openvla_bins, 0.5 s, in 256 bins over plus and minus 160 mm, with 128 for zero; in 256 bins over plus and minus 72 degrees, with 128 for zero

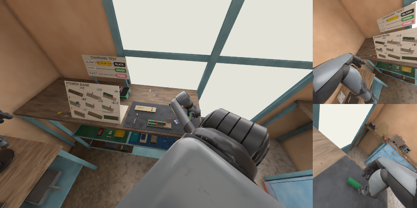R 276 86 813, 0 66 75, 100 7 -6, 28, tips 16 25 124, 26 69 124, 6 69 125, -13 40 66. L -467 79 316, 0 66 75, 70 54 -47, 96, tips 17 13 122, 29 -106 123, 6 -107 125, -18 -107 121. Base. Head -44 49. Camera 1579, 0 -66 -75

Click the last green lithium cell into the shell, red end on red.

127 137 150 128 128 128 75 128 128 128 128 128 128 128 128 128 128 128 128 128 128 128 128 128 128 255 128 128 128 128 128 128 128 128 128 128 128 128 128 128 128 128 128
